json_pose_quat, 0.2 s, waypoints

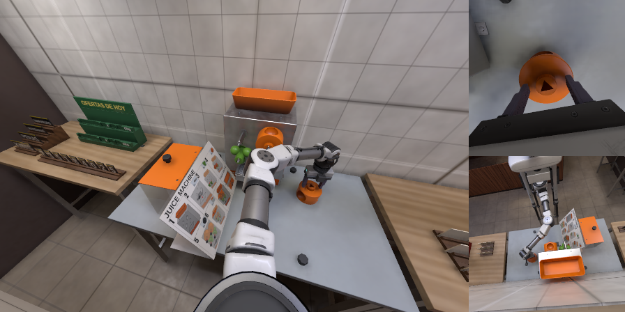R 838 -238 85, 0 -1 -100, 15 -99 1, 72. Base. Camera 252 20 717, 74 19 -65, 24 -97 0
{"arm": {"position": [0.838, -0.238, 0.085], "rotation": [0.004, 0.997, 0.075, 0.001], "gripper": 0.072}, "base": [0.000, 0.000, 0.000]}

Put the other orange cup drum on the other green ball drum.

{"arm": {"position": [0.839, -0.238, 0.079], "gripper": 0.032}}
